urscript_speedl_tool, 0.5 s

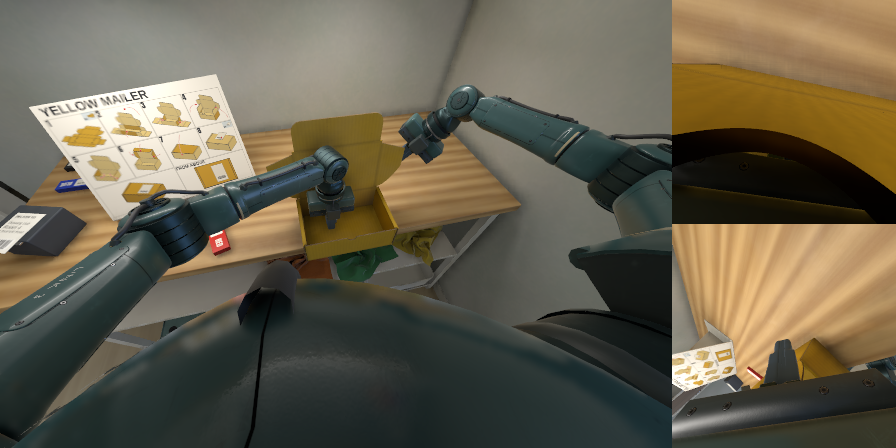R 160 402 517, -56 82 13, 72 56 -41, 0. L -14 508 375, 0 100 1, 98 0 19, 0. Base. Head -13 54. Camera 1302, 0 80 59, 100 0 0

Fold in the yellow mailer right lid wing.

speedl(in_tool([-0.121, 0.049, -0.037, 0.03, 0.03, -0.21]), a=5) # right
rq_move(255) # right
speedl(in_tool([0.000, 0.000, 0.000, 0.00, 0.00, 0.00]), a=5) # left
rq_move(255) # left
set_base([0.000, 0.000, 0.000])
set_head([0.00, 0.00])
